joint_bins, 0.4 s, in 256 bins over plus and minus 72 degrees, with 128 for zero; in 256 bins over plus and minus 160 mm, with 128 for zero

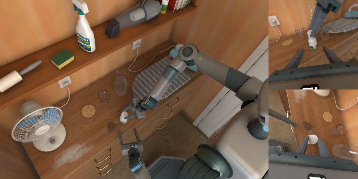R joints 83 2 -126 98 -143 47 -126, 578 130 956, 40 33 -85, 89 -34 29, 42. L joints -22 17 -8 113 -136 24 -35, 492 179 909, 83 -42 -37, -45 -89 -1, 90. Torso joints 927. Camera 167 517 2121, 38 -40 -83, -63 -77 8

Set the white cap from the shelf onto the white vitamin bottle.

133 126 125 120 153 114 114 65 129 127 128 127 127 129 128 179 128
